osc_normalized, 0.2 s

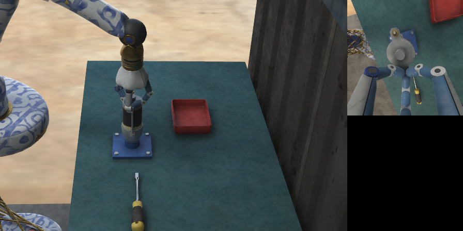R 510 92 180, -4 10 -99, 95 -31 -7, 5, tips 0 -10 132, 10 5 133, -7 6 132. Base. Camera 1089 -1169 1113, -28 77 -57, 93 36 4

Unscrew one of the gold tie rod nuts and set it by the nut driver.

[0.002, 0.004, 0.001, 0.035, -0.065, 0.696, 1.00, 0.000, 0.000, 0.000, 0.000, 0.000, 0.000, 0.000, 0.000, 0.000, 0.000, 0.000, 0.000]
